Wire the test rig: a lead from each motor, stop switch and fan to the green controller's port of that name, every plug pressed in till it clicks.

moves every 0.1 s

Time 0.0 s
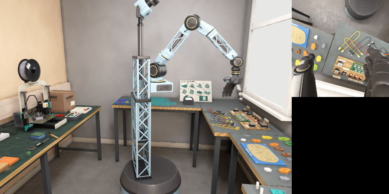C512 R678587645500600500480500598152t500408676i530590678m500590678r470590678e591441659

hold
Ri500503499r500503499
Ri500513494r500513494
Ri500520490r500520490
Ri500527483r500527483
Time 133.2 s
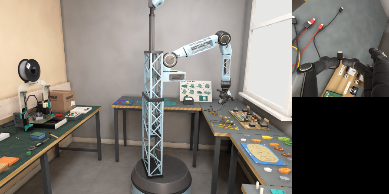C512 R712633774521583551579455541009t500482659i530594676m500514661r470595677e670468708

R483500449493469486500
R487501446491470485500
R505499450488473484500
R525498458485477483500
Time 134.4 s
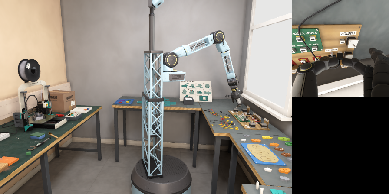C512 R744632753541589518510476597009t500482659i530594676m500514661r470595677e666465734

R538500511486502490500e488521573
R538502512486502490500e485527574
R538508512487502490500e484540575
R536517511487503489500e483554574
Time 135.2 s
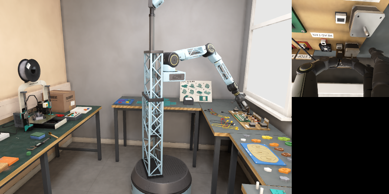C512 R766644758558581493512499599008t500481660i530594676m500513660r470595677e659493775

Rt500520486m500473481r500499500
Rt500517489i500497501m500478486r500498501
Rt500513491i500494502m500483490r500496501
Rt500512493i500497501m500485492
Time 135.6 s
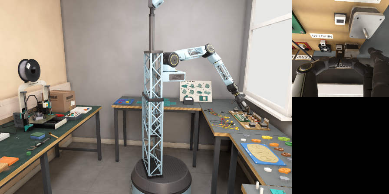C512 R765644758558581493512499599008t500481660i530590678m500513660r470592678e658494777

R500501500498501500500i500501500r500499500
R500503499495503500500i500503499r500502499
R499505500494504500500t500513492i500503499m500484491r500503499
R499507499494504500500
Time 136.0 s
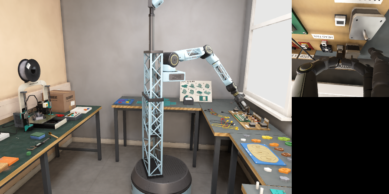C512 R765645758558580486516505599008t500481661i530593677m500512660r470593677e655498782

R501508499496503500500t500515490m500482489r500502499
Rt500517489m500479487
Rt500519487m500477485
Rt500521485m500475483
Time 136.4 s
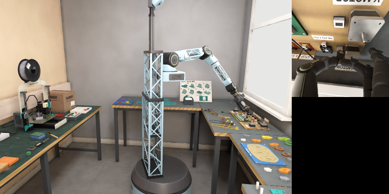C512 R765646759558580485517507598006t500480661i530593677m500510656r470594676e653500785

R503505498498501501500t500523483m500474483
Rm500476487
Rt500521485m500485497
Rt500519486m500489500
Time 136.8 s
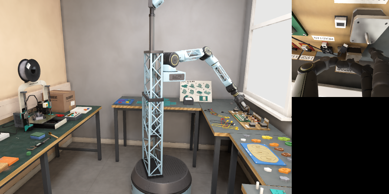C512 R765647758557580483518508598000t500483661i530594677m500500648r470594676e654501784

Rt500521485m500486498
Rt500522484m500485496
hold
hold
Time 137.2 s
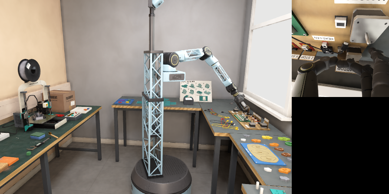C512 R765647758557580483518508598000t500482661i530594677m500500649r470594676e654501785

hold
Rt500521485i500497501m500486497r500496502
Rt500518487i500492503m500490500r500491503
R500500501t500514490i500491503m500495503r500491503
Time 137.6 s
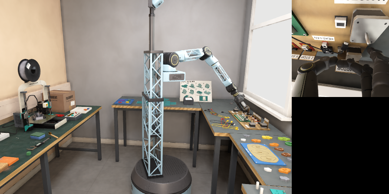C512 R765647758557580483518508598000t500482662i530589679m500500651r470588678e654501785

Rt500511492i500491503m500500505r500491503
Rt500508494i500491503m500504506r500491503
Rt500506495i500504499m500506506r500504499
R500500500i500515494r500515494
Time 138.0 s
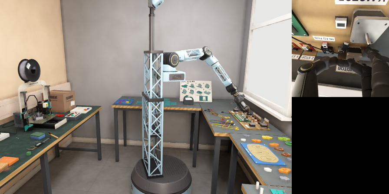C512 R765647757557580483518508598000t500483661i530585680m500502654r470585680e654501785

Rt500506496i500520492r500521492
Ri500518492r500518492
Ri500512494r500512494
Rt500504497i500507496r500507496
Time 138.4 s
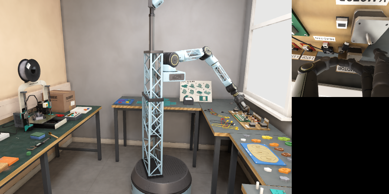C512 R765647757557580483518508598000t500484660i530606671m500503655r470606671e654501785

R500500500i500504497r500505497
Ri500503498
hold
Rr500501499
R500500500t500503498
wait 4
R501500501t500501498i500503498m500504502r500503498
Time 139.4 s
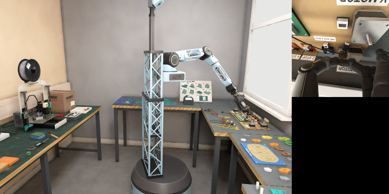C512 R765647757557580483518508598000t500485659i530610668m500505656r470610668e654501785

R501500502t500498498i500508494m500509503r500509494
R502500502t500494499i500513490m500514504r500513490
Ri500512491m500515504r500511491
R502500503m500516505
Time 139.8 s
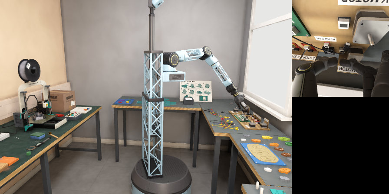C512 R764647756557580483518508598005t500480658i530624658m500508656r470623659e654501784

Rm500516505
Ri500501499m500517506
Rt500501500m500517507
Rm500518507
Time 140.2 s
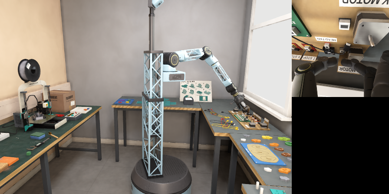C512 R764647756557580483517508598009t500479658i530623658m500512657r470624657e654501784

hold
R500490503m500517507
R494478499
R483468491501502501500m500507503
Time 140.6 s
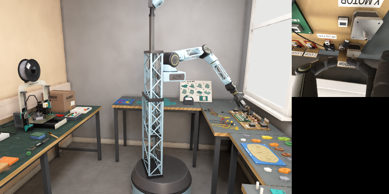C512 R762641757558580483517508598025t500480658i530623658m500529664r470624657e652497786

R470468480503504503500t500498500m500496498
R459476489507509507500t500497500m500493496
R451488510512515511500m500493496
R446497526516520515500
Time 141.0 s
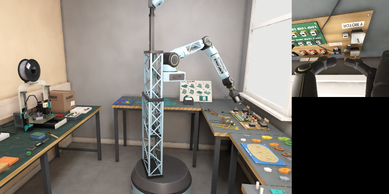C512 R744633756546588486532498595021t500478658i530623658m500522661r470624657e651476779

R445500530517523518500
R447502528516525520500
R447507528514526521500
R451520527512525520500
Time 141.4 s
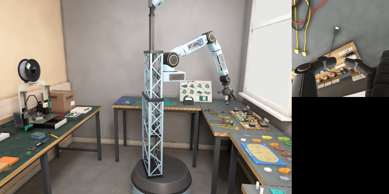C512 R720635768518598494566493575021t500477658i530623658m500522660r470624657e655464762

R459532524509522518500
R472537515506516514500
R485535508504509508500
R494523502503504504500
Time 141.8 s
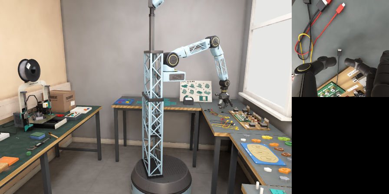C512 R710649774501600499580500560021t500477658i530623658m500522660r470624657e662474757

R498509501
R500501500
R500500500500500500500
hold
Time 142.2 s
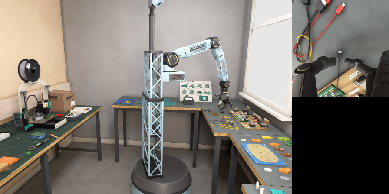C512 R709651774500600500580500560021t500477658i530623658m500522660r470624657e664476755

hold
R500508498499501499500
R500519496497503498500
R499523497497503498500
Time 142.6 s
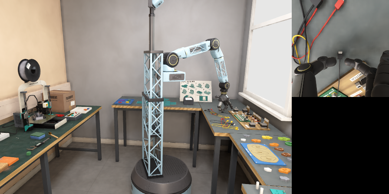C512 R709656773501600497582501557021t500477658i530623658m500522660r470624657e664479758

R499520500
R500512499
R500505499
hold
Rt500501500m500498500
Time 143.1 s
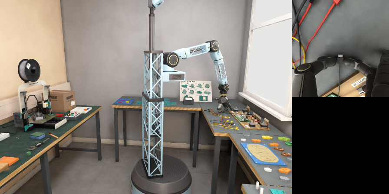C512 R709660773502600496582500557020t500477658i530623658m500521660r470624657e664484761

Rt500503500m500495500
hold
Rt500504500m500496500
Rt500499500m500500501
Rt500501499i500500499m500496498r500498502
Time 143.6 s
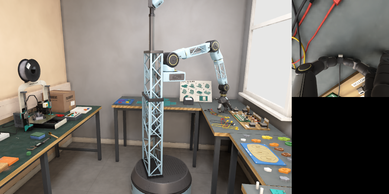C512 R709660773502600496582500557014t500479657i530623658m500517660r470624657e664484761

Rt500504498i500496503m500491496r500493506
Rt500506497i500493506m500489494r500493506
Ri500491507m500490495r500492506
Rt500508496i500491507m500490495r500492506
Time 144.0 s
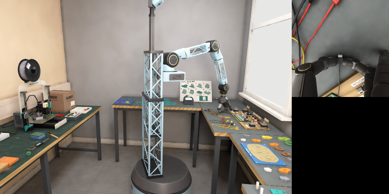C512 R710660773503600497582499557012t500480657i530619662m500515659r470618663e664484760

Rt500508497i500490507r500492506
Ri500492506r500492506
R498500498i500492506m500489495
R498497498i500492506r500492505
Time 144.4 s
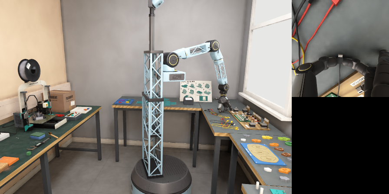C512 R710659773503600497582499557011t500481657i530616664m500515659r470615665e664483760

R498492498
R498483498i500492505r500492505
R499480498i500495503r500492505
R500486499i500495503r500492505
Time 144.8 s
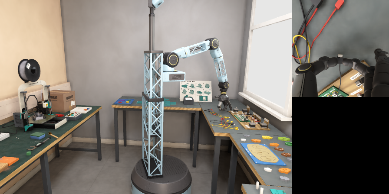C512 R709653773503600497582500557011t500481657i530607670m500515659r470606670e663478760

Ri500494503r500492505
Ri500494503r500492504
Ri500495502r500493503
R498500503i500495502r500495502
